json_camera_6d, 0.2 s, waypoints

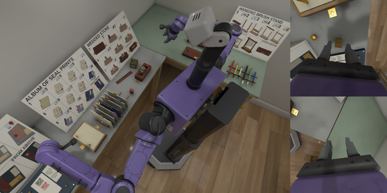R 149 -425 1138, -29 8 95, -14 -99 4, 44. L -406 327 808, -8 50 86, 57 73 -37, 44. Base. Camera 949, 5 -49 -87
{"right": {"position": [0.149, -0.425, 1.138], "rotation": [-0.945, 0.124, -0.304, -0.143, -0.989, 0.042], "gripper": 0.044}, "left": {"position": [-0.406, 0.327, 0.808], "rotation": [0.816, -0.463, 0.346, 0.571, 0.734, -0.366], "gripper": 0.044}, "base": [0.000, 0.000, 0.000]}

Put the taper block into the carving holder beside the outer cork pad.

{"right": {"position": [0.149, -0.425, 1.138], "rotation": [-0.945, 0.125, -0.304, -0.145, -0.988, 0.044], "gripper": 0.044}, "left": {"position": [-0.407, 0.335, 0.824], "rotation": [0.820, -0.476, 0.317, 0.570, 0.730, -0.377], "gripper": 0.044}, "base": [0.000, 0.000, 0.000]}
